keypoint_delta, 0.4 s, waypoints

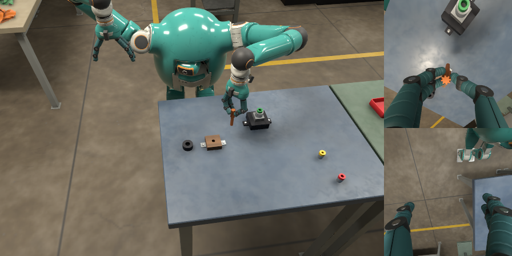R -310 659 958, 0 100 0, 100 0 5, 126, tips 0 -75 146, 12 74 147, -12 74 147. L 157 765 758, -1 100 0, 67 0 -74, 7, tips 0 12 145, 12 -12 146, -12 -12 146. Base. Camera 912, 0 75 66, 100 0 0

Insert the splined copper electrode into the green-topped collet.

R500500500500500500500500500 L614474569496499507506499496t500490496i500507497m500508497 B500500500
